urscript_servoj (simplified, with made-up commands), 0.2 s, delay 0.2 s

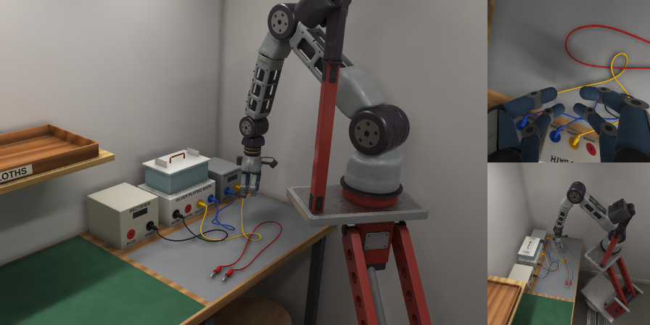R joints -32 48 118 0 13 -123, 562 249 107, 1 0 -100, -91 41 -1, 30, tips 18 -23 131, 18 23 131, -18 15 146, -18 -15 147. Torso joints 581. Base. Camera -1076 689 861, 91 -23 -35, -23 -97 5
servoj([-0.5583, 0.8419, 2.0667, -0.0082, 0.2265, -2.1546])
rq_move(195)
set_thumb([0.018, -0.023, 0.131])
set_index([0.018, 0.023, 0.131])
set_middle([-0.018, 0.015, 0.146])
set_ring([-0.018, -0.015, 0.147])
set_torso([0.581])
set_base([0.000, 0.000, 0.0000])

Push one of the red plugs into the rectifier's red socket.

servoj([-0.7527, 0.7869, 2.1983, 0.0230, 0.1487, -2.4528])
set_index([0.018, 0.022, 0.130])
set_base([0.000, 0.000, -0.0003])
